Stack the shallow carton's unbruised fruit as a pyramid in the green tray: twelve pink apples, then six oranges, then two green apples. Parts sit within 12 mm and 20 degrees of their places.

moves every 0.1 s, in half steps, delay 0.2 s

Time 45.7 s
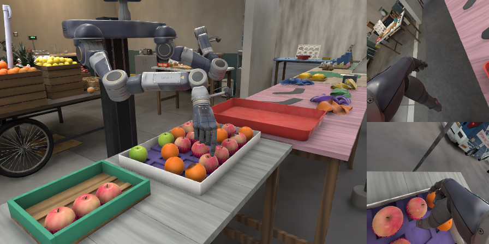C518 R520590454500600500513500401053t515500624i515593626m506543574r490540566l478539559e438543491 L538548685500600499468499405096t515512623i521394624m504394625r487393622l472396602e544543605

R495530491522500495500t500499500i500501500m500500501r500500501l500500501
R496540495519500494500m500500501r500500501
R495544497513500496500
R496536501
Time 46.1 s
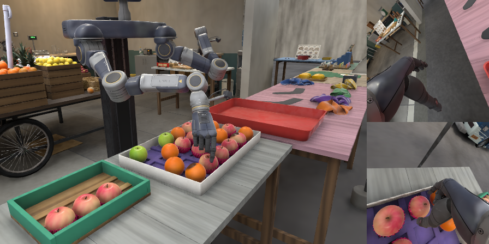C518 R520595453503599513513513402048t515504625i515590626m506544574r490540566l479539559e437544491 L538548685500600499468499405096t515512623i521394624m504394625r487393622l472396602e544543605

R497522503t500503500i500498500
R499510503t500511500i500490500
hold
Rt500510500i500491500
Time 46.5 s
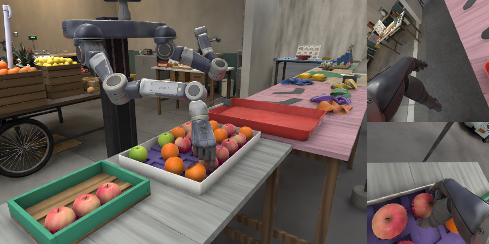C518 R520602453504598517513517402048t515504625i515590626m506543574r490540566l478539560e437547492 L538548685500600499468499405096t515512623i521394624m504394625r487393622l472396602e544543605

Rt500502500i501498500r500500499
Rt500510500i501491500m500500497r500500497l501500498
Rt500517499i501484499
Rt501518499i501483499m500500497r500500497l501500497
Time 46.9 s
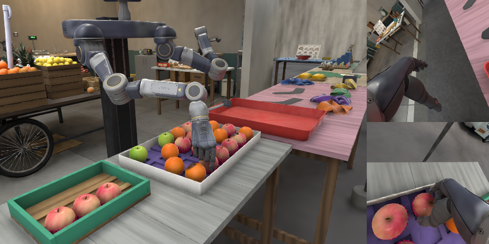C518 R520602453504598517513516402042t515508625i515586626m506543574r490540566l478539560e437547492 L538548685500600499468499405096t515512623i521394624m504394625r487393622l472396602e544543605

R496498501t501519498i501482498m500500497r500500497l501500497
R496488501i501481498m500500497r500500497
R494472500m500500497r500500497l500500498
R488444495m500500497r500500497l500500498e490478482
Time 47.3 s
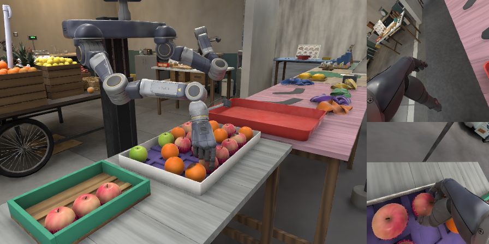C518 R520602453504598517513517402040t515509625i515585626m506544570r490540562l479539556e437547492 L538548685500600499468499405096t515512623i521394624m504394625r487393622l472396602e544543605

R478422490e481472475
R455414477496498501500m500500497r500501497l500501498e464476467
R429420464494498502500
R407442453492500502500m500500497l500501498
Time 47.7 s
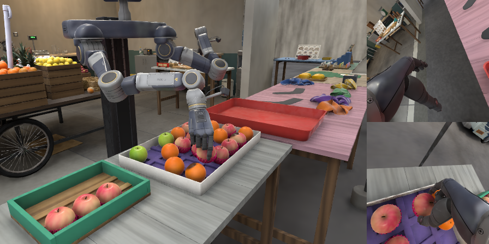C518 R517590451504599517513516402040t515509625i514585626m506544567r490540559l479539554e435543489 L538548685500600499468499405096t515512623i521394624m504394625r487393622l472396602e544543605

R394466446492500502500
R389488444492500502500m500501498r499501499l500501499e410516477
R389498444492500502500e408514484
R389506444492500502500e412518493
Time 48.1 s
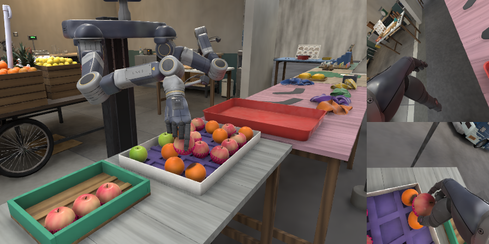C518 R496579440503599510513510401040t515509625i514585626m506544563r490541557l479541552e419543481 L538548685500600499468499405096t515512623i521394624m504394625r487393622l472396602e544543605

R389512444492500502500r500502499l500501499e415522503
R392524447492500502500e419526510
R400536451492500502500e427526515
R422550462494500502500
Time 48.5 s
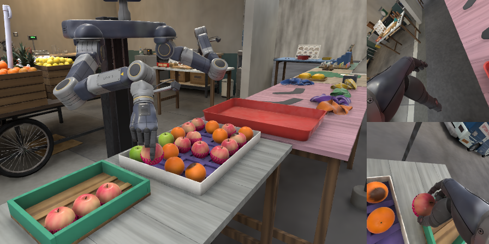C518 R472581427501600504513504401041t515509625i514585626m506545563r490542556l478542551e399548479 L538548685500600499468499405096t515512623i521394624m504394625r487393622l472396602e544543605

R448558475496502501500
R473550488
R490532495498500501500
R497514499
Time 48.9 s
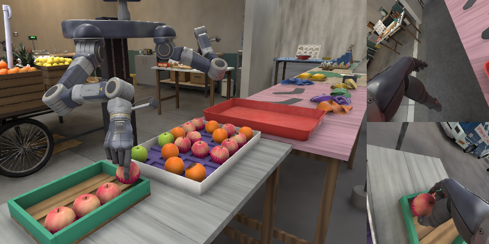C518 R457593419500600501513501401041t515509625i514585625m506545563r490543556l478542551e386554483 L538548685500600499468499405096t515512623i521394624m504394625r487393622l472396602e544543605

hold
hold
hold
hold
hold
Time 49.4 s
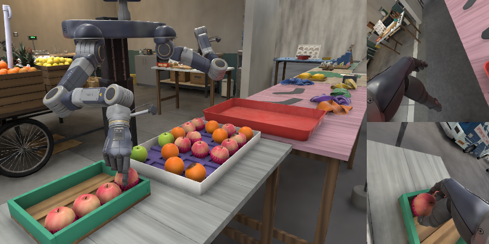C518 R457596419500600500513500401041t515509625i514585625m506545563r490543556l478542551e386556485 L538548685500600499468499405096t515512623i521394624m504394625r487393622l472396602e544543605

R499496504
hold
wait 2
R501506502
R501514502
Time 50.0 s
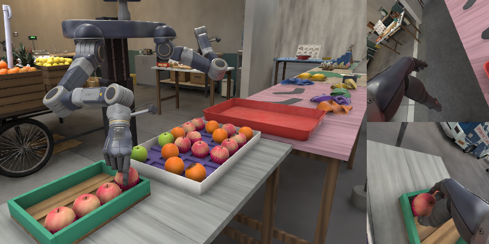C518 R457596419500600500513500401041t515509625i514585625m506545563r490543556l478542551e386556485 L538548685500600499468499405096t515512623i521394624m504394625r487393622l472396602e544543605

R499518503
R498516501t500514499i501486499
R498510501t500505500i500495500
R499506503t500499500i500501500
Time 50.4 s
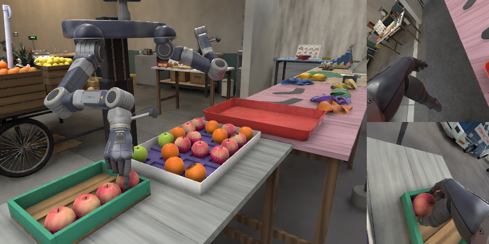C518 R457599419500600500513500401041t515509625i514585625m506545563r490543556l478542551e386558486 L538548685500600499468499405096t515512623i521394624m504394625r487393622l472396602e544543605

Rt501497500i500502500
Rt501497500i500502500
R501486504
R504470507499498498500t502494500i501504500m500500501e497486490
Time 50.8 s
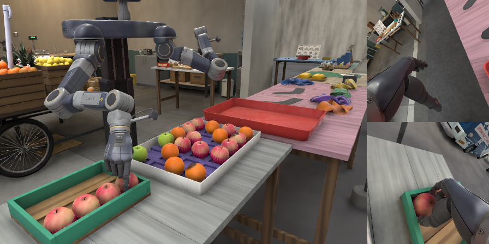C518 R457600419500600500513500401043t514508625i514587625m506545563r490543556l478542551e386558486 L538548685500600499468499405096t515512623i521394624m504394625r487393622l472396602e544543605

R511444522499492498500t502490500i501506500m500499505r500499502l500499501e494478487
R520430542500482500500m500499506r500498506l500499504
R536446572500466500500t500497500m500500506r500498505l501498507
R551474599500450500500m500500506r500498504e489506506
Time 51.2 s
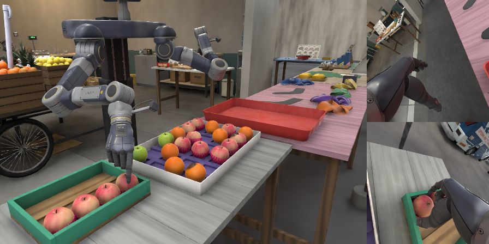C518 R459592422500600500518500402052t515501625i515592625m506544565r490542557l478542551e385556485 L538548685500600500468499405096t515512623i521394624m504394625r487393622l472396602e544543605

R554494609500442500500m500500505r500498504l500499502e490510508
R553502605500440500500m500500504l500500502e494512508
R552504601502440499500r500500502e500510506
R551504599502440499500r500501502e505504503
